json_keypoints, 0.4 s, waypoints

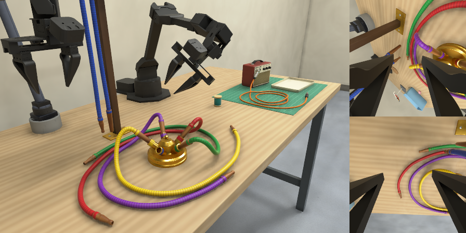R 338 -109 235, -4 -2 -100, 0 100 -2, 66. L 428 191 170, -53 -49 -70, 77 6 -63, 38. Camera 880 -372 378, -57 72 -39, 79 61 -4
{"right": {"points": [343.1, -105.8, 354.5, 337.9, -151.6, 235.6, 337.7, -65.6, 233.6]}, "left": {"points": [491.8, 249.7, 253.1, 451.0, 193.1, 151.2, 405.8, 189.6, 187.9]}}

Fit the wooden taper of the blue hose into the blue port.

{"right": {"points": [343.1, -105.8, 354.2, 337.9, -151.6, 235.4, 337.7, -65.7, 233.4]}, "left": {"points": [456.6, 227.7, 226.0, 407.8, 146.1, 147.7, 363.9, 163.4, 176.6]}}
